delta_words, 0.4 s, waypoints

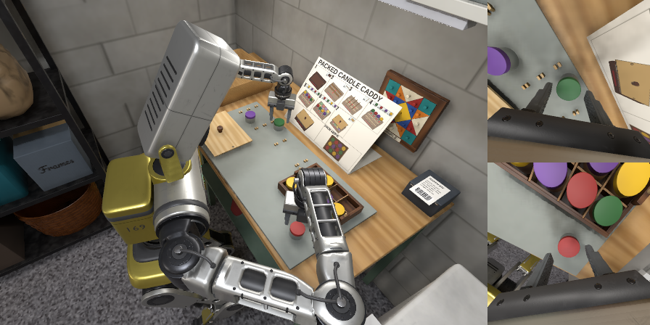R 165 732 415, 0 100 0, 97 0 -23, 62. L 154 751 939, 0 100 0, 97 0 -23, 62. Base. Camera 818, 0 74 67, 100 1 0

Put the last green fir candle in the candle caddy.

R right 0 tipaway 0 L down 13 tipaway 0 B500500500
